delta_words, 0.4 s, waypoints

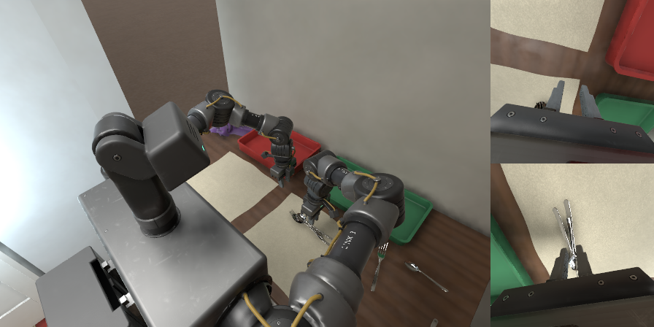R 183 855 572, 1 100 0, -73 0 -68, 16. L 94 844 762, 6 100 5, 73 -8 68, 30. Base. Camera 1755, -6 68 73, 100 9 0

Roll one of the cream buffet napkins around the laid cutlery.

R right 20 down 3 near 4 tipaway 0 open 7 L right 9 down 6 near 8 tipleft 1 B500500500
